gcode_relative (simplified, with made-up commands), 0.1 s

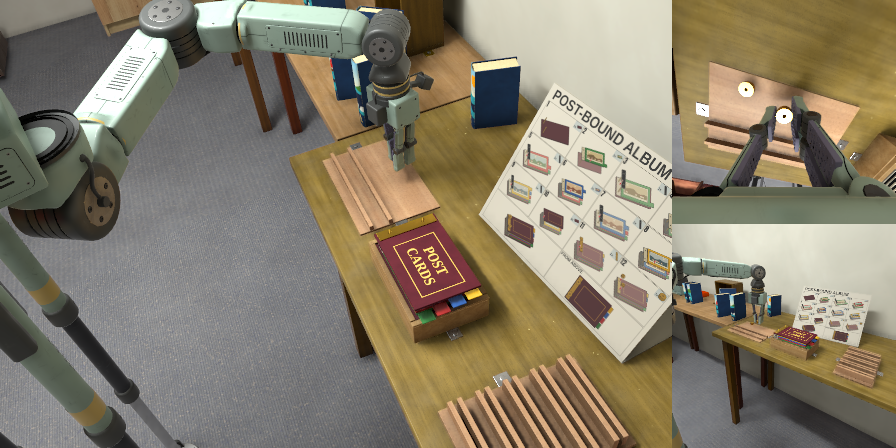R 771 -10 52, 0 1 -100, 5 -100 -1, 18. Camera 281 -781 817, 28 65 -71, 84 -53 -15

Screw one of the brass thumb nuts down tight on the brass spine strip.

G91 G1 X-4.7 Y-9.0 Z15.4 A-0.2 B0.0 C7.5 S0.0
